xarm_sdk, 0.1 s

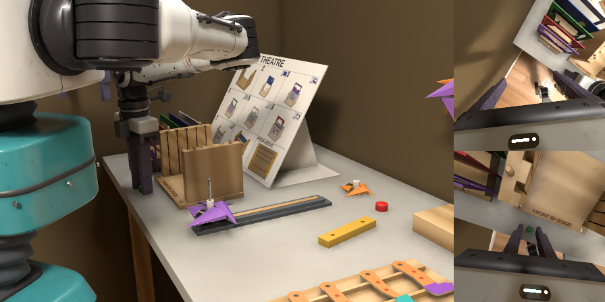R 442 36 14, 0 0 -100, -49 -87 0, 36. L 515 239 204, 0 0 -100, 0 -100 0, 128. Base. Camera -422 -598 416, 86 41 -30, 42 -91 -4
right.set_servo_cartesian([442.4, 36.2, 14.4, 180.0, 0.0, -29.4])
right.set_gripper_position(240)
left.set_servo_cartesian([514.5, 239.1, 203.8, 180.0, 0.0, 0.1])
left.set_gripper_position(850)
base.move(0.0, 0.0, 0.0)

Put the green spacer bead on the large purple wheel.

right.set_servo_cartesian([442.3, 36.0, 14.6, 180.0, 0.0, -29.4])
right.set_gripper_position(87)
